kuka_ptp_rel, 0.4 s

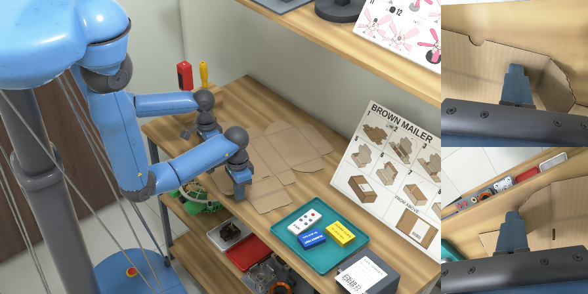R joints -8 -3 98 -2 -95 12, 411 -180 34, 0 -3 -100, 8 100 -3, 0. L joints -23 3 87 7 -87 21, 423 38 15, 0 -13 -99, 4 99 -13, 0. Torso joints 769. Base. Camera -145 -1256 1282, 32 69 -65, 89 -46 -5

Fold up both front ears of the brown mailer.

R: PTP_REL {A1 -4.23, A2 1.13, A3 2.36, A4 1.41, A5 -3.49, A6 4.23}
L: PTP_REL {A1 -0.06, A2 -0.01, A3 0.03, A4 -0.03, A5 -0.01, A6 0.06}
